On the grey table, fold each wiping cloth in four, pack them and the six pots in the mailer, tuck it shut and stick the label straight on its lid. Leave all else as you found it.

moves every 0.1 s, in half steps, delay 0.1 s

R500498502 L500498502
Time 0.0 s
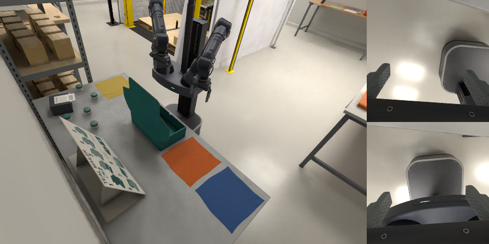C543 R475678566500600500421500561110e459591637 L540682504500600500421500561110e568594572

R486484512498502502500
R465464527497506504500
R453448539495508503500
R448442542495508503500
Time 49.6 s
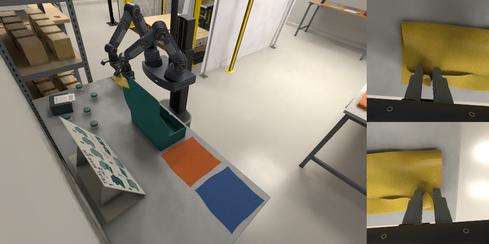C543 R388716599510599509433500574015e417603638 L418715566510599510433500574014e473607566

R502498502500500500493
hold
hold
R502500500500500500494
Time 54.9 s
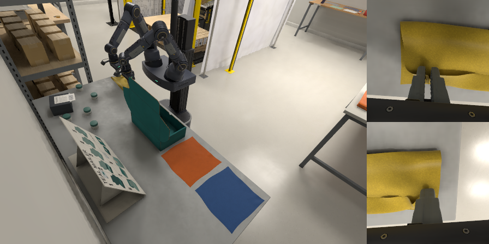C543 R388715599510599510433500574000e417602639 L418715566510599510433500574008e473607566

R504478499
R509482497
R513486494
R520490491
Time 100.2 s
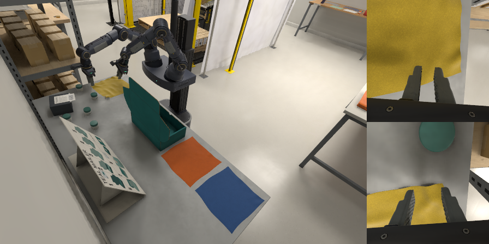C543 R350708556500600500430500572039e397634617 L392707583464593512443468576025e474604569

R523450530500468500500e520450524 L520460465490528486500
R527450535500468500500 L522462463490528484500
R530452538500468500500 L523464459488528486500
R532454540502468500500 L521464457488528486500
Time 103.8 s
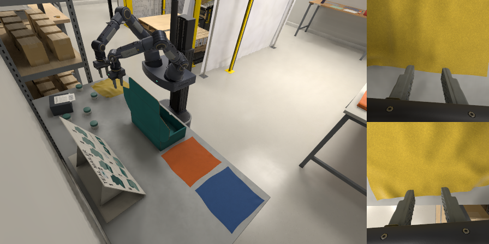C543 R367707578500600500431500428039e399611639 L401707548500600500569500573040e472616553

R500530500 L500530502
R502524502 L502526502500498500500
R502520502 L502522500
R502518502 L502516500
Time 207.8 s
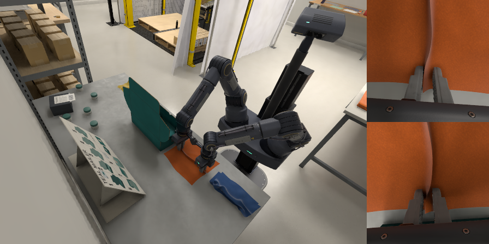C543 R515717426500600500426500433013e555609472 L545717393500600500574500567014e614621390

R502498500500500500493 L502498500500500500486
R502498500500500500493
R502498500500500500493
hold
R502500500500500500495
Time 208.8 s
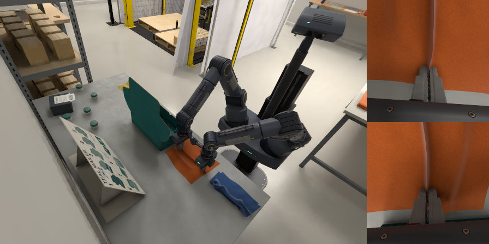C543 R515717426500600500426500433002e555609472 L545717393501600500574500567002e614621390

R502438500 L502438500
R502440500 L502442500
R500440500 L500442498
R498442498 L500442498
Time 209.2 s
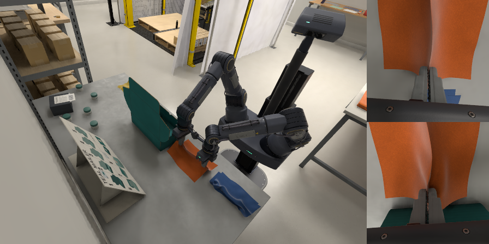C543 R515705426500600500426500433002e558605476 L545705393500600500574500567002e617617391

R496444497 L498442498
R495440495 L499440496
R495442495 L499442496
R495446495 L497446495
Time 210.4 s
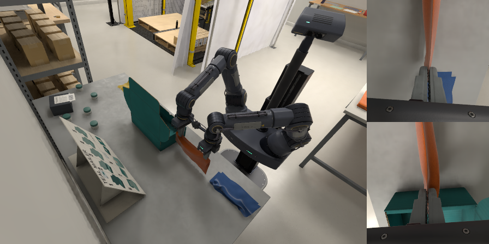C543 R513687425500600500426500433002e561601481 L544687391500600500574500567002e621613393

hold
hold
hold
hold
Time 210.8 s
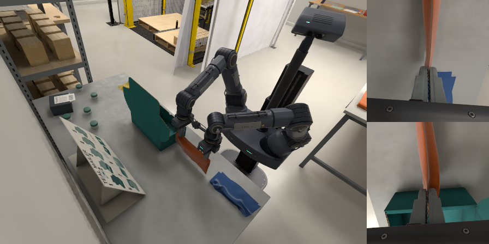C543 R513687425500600500426500433002e561601481 L544687391500600500574500567002e621613393

hold
hold
hold
R505510497500500502500 L505510497
R507522493498500502500 L509522493498500502500
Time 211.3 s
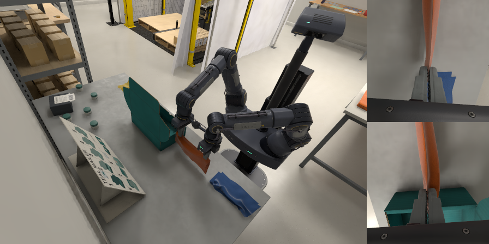C543 R513687425500600500426500433002e561601481 L544687391500600500574500567002e621613393

R512526500495500505500 L512526500495500507500
R516524511492500509500 L517524509492500511500
R523520518490500512500 L521520518490500511500
R525518520490500512500 L525518522490500511500
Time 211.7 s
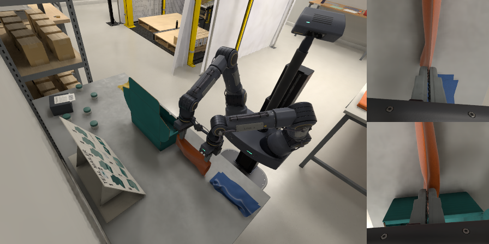C543 R516693425496600496426494433002e562601482 L546693392495600496574506567002e623611392

R527518523490500511500e526482529 L526518525490500511500
R528518525490500511500 L528520525490500512500
R528520525490500512500 L529520523490500512500
R526522525487500514500 L529520523490500512500
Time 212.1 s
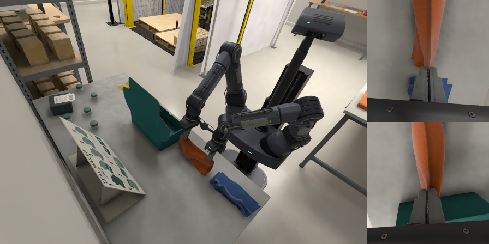C543 R521697430488599488427483434002e567597489 L552697396487598488573517566002e629606395

R525524522487500514500 L527522523488500512500
R525524522487500514500 L527524523487500514500
R525522520490500512500 L525524522487500514500
R525524522488500512500 L525524520487500514500
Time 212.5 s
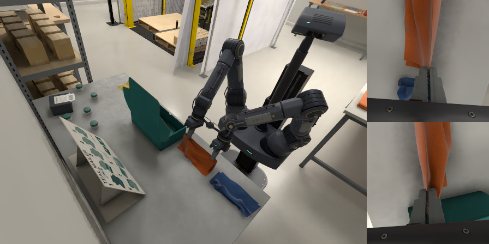C543 R526702435478595480430470436002e571594495 L557702401478595480571530564002e633602400

R523524520487500514500 L523524520488500512500
R523524520487500514500 L523524520488500512500
R523522518490500512500 L523522518488500512500
R521520518490500511500 L522520516490500512500
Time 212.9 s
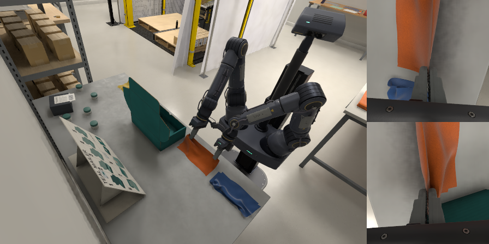C543 R531708439469591472433458439002e575593496 L561708405469591472567542561002e633599408

R520520515490500511500 L520520515492500511500
R518520515492500511500 L518520515492500509500
R518518513492500511500 L516518515490500509500
R514516513492502509500 L514516513490500509500
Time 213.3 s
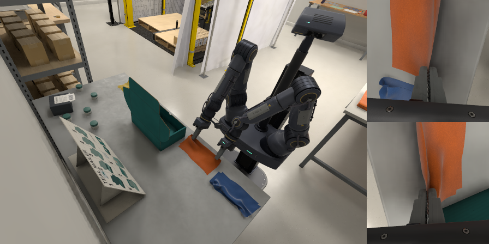C543 R534712442463586466436449442002e585592486 L565712408463586466564550558002e632598417

R509510510 L511510508495500507500
R504502503498500502500
hold
hold
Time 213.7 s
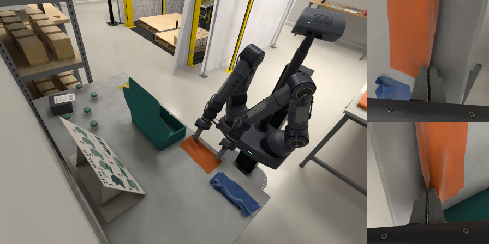C543 R536714443460584463438446444002e591594476 L566714410460584464562554556002e630598424

R502498500500500500512 L502498500500500500512
hold
hold
hold
hold
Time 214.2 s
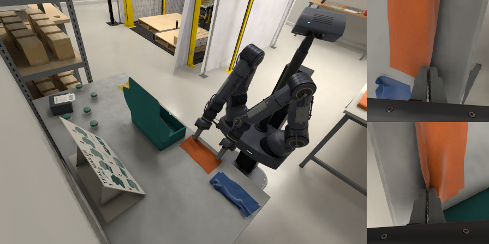C543 R536714443460584463438446444002e590594476 L567714410460584464562554556010e631598424

hold
hold
hold
R509484508 L509484508
R516468515 L516468515
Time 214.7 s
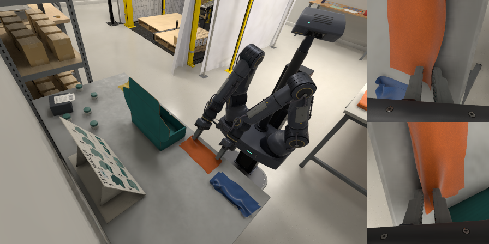C543 R536714443460584463438446444014e590594476 L567714410460584464562554556014e631598424

R523458518500500502500 L521460520
R519462517 L519464517
R512478510 L513478508
L504492503
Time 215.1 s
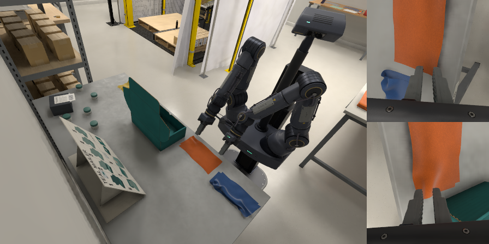C543 R540706447459584463438445444014e595590491 L570706413459584464562554556014e638595422

hold
R502498500 L502498500
hold
hold
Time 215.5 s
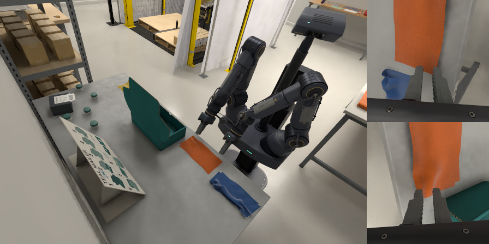C543 R540706447459584463438445444014e596590493 L570706413460584464562554556014e639594422

R507482495499512492516 L510484489506488499516
R512464490501522484500 L520470479514476498500
R519458485501528480500 L525464474521472497500
R519460483501530480500 L525468474521472497500
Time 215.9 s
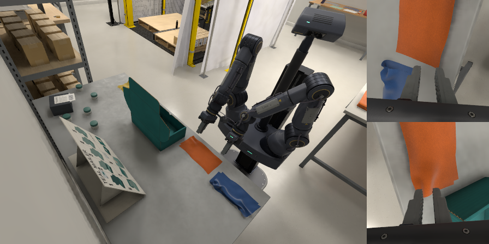C543 R541702446462587467429450451014e594589501 L573702411464587465556550566028e643593418

R520462479501530480500 L523470469521470497500
R522464477501528480500 L525470470521470497500
R522470475501528480500 L526474468519472497500
R523474471499528480500 L526478468519472495500
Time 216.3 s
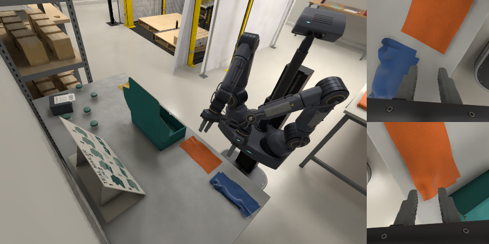C543 R545694441469592476413463467030e593590508 L578696404473592472541537583030e653592410

R523480471499528480500 L526484466521470495500
R523486469501530480500 L526486466521470497500
R526492468501530482500 L526492464517470497500
R526496466500532486500 L527496460513468496500
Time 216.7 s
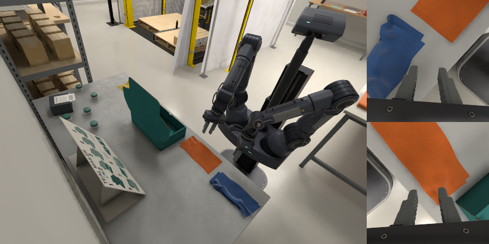C543 R550690435479596482404476487030e594589502 L583693397480596481523523595030e659592406

R524498464502532488500 L527500458511468498500
R525500462502532490500 L527500458509468497500
R525500458502534490500e533510437 L528500456509466497500
R526500456502534490500 L526500456509466495500
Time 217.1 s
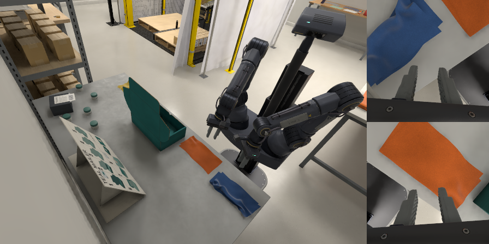C543 R555690427483598488402484510030e599590491 L588693388486598485500515599030e662593404

R529502450502534490500 L526500452509466495500
R529504448502532490500 L527500450507466495500
R530504444502534490500 L529502448509466497500
R528504442502534490500 L529502448509466497500
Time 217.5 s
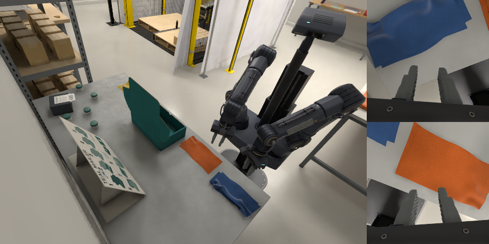C543 R561691416488599493406491534030e605593478 L594693377492599489476509597030e663593402

R530504440502532490500 L527502446509466497500
R531506438502532490500 L525502445509466495500
R533508435502534490500 L528504444509466495500
R534510433501534492500e519540436 L528504444507466497500
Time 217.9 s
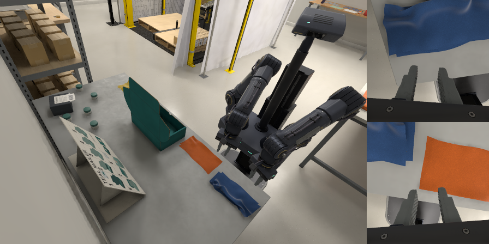C543 R567692402494600498417496556030e609599465 L600694366497600494453503588030e662594399

R534512429501534492500e517542436 L530504442507466497500
R532514432501532492500e508542441 L528504444509468497500
R519510457499520494500e500528464 L516504464507480497500
Re500510488 L506500489
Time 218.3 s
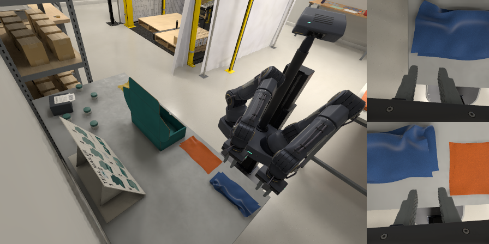C543 R574695388499600500432499573030e612607452 L605695353499600500433500575030e660596395

L501496504498500500500
R501496504
R502498502500500500500
hold
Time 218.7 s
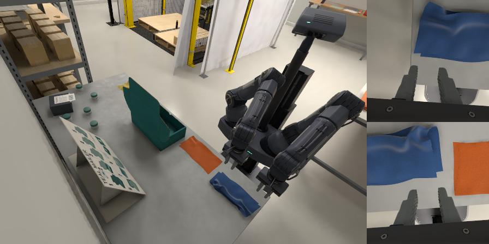C543 R575695387500600500433500574030e612608450 L606695353500600500433500574030e659596395

hold
hold
R497498504 L499498504
R495498505 L497498504
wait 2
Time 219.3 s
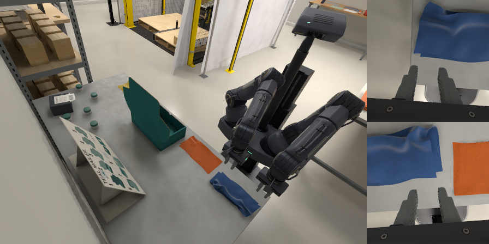C543 R574695387500600500433500574030e612608450 L605695353500600500433500574030e659596395

hold
R503538496 L499538496
R502576490 L496576487
R500584488 L494584485
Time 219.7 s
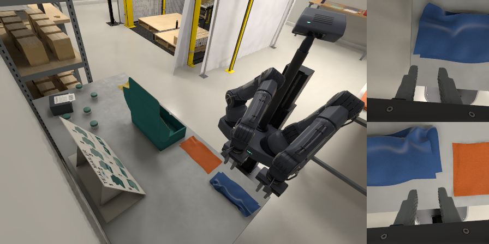C543 R574698387500600500433500574030e612609449 L605698353500600500433500574030e657597394

R499568492 L495568491
R502550498 L500548498
R502538502 L502536500
R502524502 L500524502
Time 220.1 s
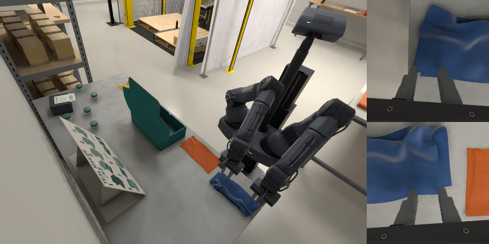C543 R574713385500600500433500574030e611615442 L604713350500600500433500574030e649602388

R500516502e502512490 L499516504
R500508502e503508492 L500506502
hold
hold
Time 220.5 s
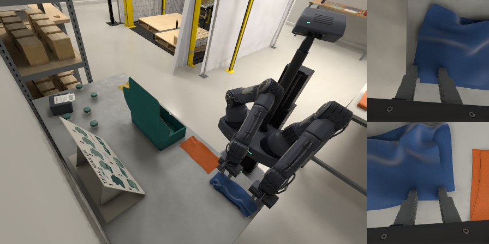C543 R574717385500600500433500574030e611617441 L604717350500600500433500574030e647603386

hold
R504500501500500500490 L497500506500500500490
R505500497500500500490 L495500507500500500490
R504500499500500500490 L497500508500500500490
R502500500
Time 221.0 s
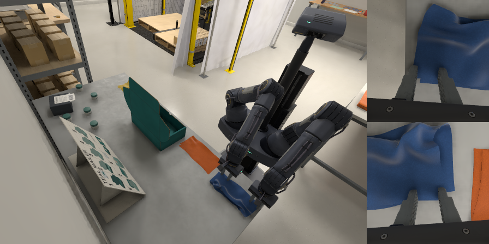C543 R575717385500600500433500574028e611617441 L604717350500600500433500574027e647603386

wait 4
R500500502500500500503 L502500502500500500503
hold
hold
R504500501500500500493 L497500506500500500493
